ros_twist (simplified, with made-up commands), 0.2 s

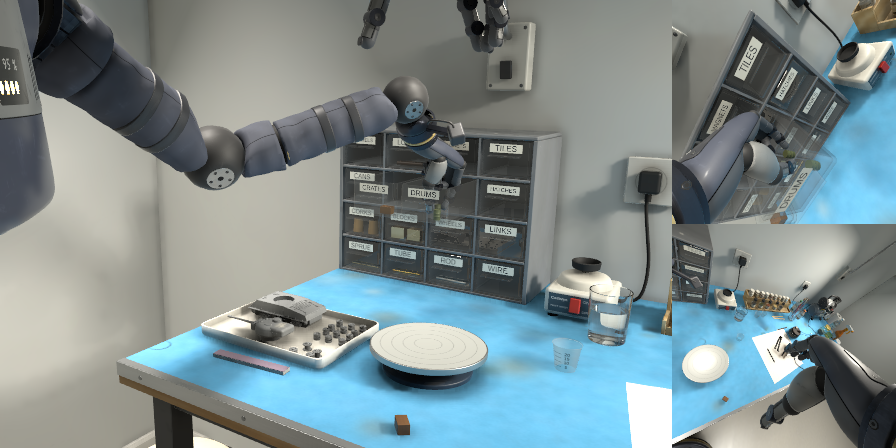R 477 87 426, 0 0 -100, 100 0 0, 96, tips 15 -12 123, 21 106 124, 4 106 125, -13 107 122, -28 104 102. L 660 515 176, -4 25 -97, -91 -42 -7, 8, tips 15 -30 124, 16 -63 125, 7 -43 70, -10 -41 62, -22 -40 55. Camera 267 -512 376, 19 96 -21, 98 -20 1

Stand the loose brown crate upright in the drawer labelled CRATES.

right_twist: {linear: {x: 0.000, y: 0.000, z: 0.000}, angular: {x: 0.00, y: 0.00, z: 0.00}}
right_gripper: {position: 0.096}
right_thumb: {thumb_x: 0.000, thumb_y: 0.000, thumb_z: 0.000}
right_index: {index_x: 0.000, index_y: 0.000, index_z: 0.000}
right_middle: {middle_x: 0.000, middle_y: 0.000, middle_z: 0.000}
right_ring: {ring_x: 0.000, ring_y: 0.000, ring_z: 0.000}
right_little: {little_x: 0.000, little_y: 0.000, little_z: 0.000}
left_twist: {linear: {x: 0.000, y: -0.004, z: 0.023}, angular: {x: 0.00, y: 0.00, z: 0.00}}
left_gripper: {position: 0.009}
left_thumb: {thumb_x: 0.000, thumb_y: 0.000, thumb_z: 0.000}
left_index: {index_x: 0.000, index_y: -0.008, index_z: 0.001}
left_middle: {middle_x: -0.005, middle_y: -0.004, middle_z: 0.009}
left_ring: {ring_x: 0.000, ring_y: -0.001, ring_z: 0.010}
left_little: {little_x: 0.000, little_y: 0.000, little_z: 0.000}
